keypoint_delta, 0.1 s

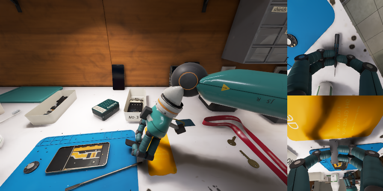R -20 283 206, -49 87 -4, 5 -2 -100, 12, tips 0 -17 129, 12 13 130, -12 13 131. L -376 291 95, 1 100 2, -64 2 -77, 2, tips 0 12 130, 12 -8 131, -12 -8 131. Base. Head -1 29. Camera 1048, 0 48 88, 100 0 0

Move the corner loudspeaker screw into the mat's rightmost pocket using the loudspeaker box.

R508500500501500487500500512t500502499i500498499m500497498 L500500500503500503497500497t500496497i500504498m500505498 B500500500 E500499
